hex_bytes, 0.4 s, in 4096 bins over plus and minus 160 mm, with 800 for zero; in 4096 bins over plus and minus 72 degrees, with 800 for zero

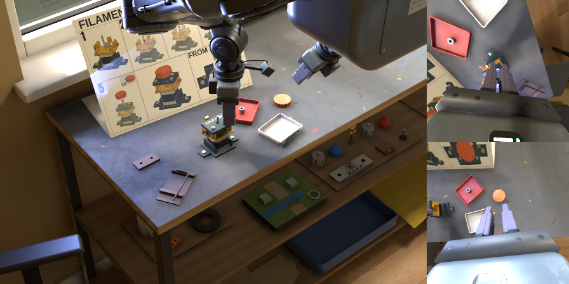R 198 1023 1424, -36 84 40, 74 0 67, 22. L 17 1059 1308, 0 100 0, -8 0 -100, 13. Base. Camera 1148, -1 66 76, 100 2 0

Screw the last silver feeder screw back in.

800800800800800800C507FF8027BE8018024B6DD1800800800
